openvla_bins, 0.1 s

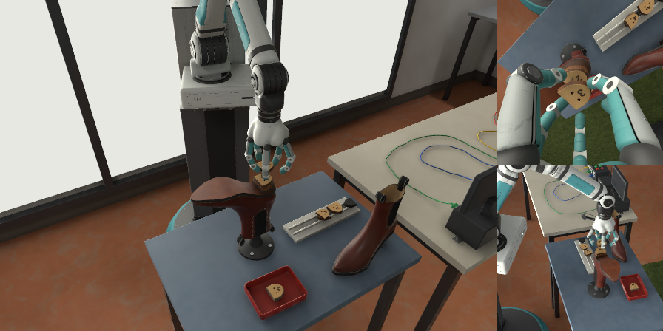R 51 -2 1016, 1 79 61, 49 53 -69, 72, tips 0 -44 147, 27 -7 150, 26 36 147, -26 36 147, -27 -6 150. Base. Camera 951, 0 -79 -62

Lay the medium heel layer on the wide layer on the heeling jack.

128 129 128 128 127 127 115 128 128 128 128 128 128 128 128 128 128 128 128 128 128 128 128 128 128
